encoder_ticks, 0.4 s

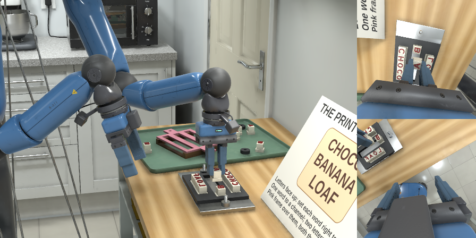R joints -10 -8 138 0 -110 0, 405 -159 149, 34 6 -94, 17 -99 0, 94. L joints -20 24 85 3 -105 141, 552 29 75, 4 -7 -100, -87 -49 0, 19. Torso joints 742. Base. Camera 866 -1338 661, -28 91 -31, 96 29 0
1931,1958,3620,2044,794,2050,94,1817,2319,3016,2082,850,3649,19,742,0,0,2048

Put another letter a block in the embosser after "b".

1932,1958,3619,2045,794,2049,94,1815,2329,2991,2082,868,3651,0,742,0,0,2048
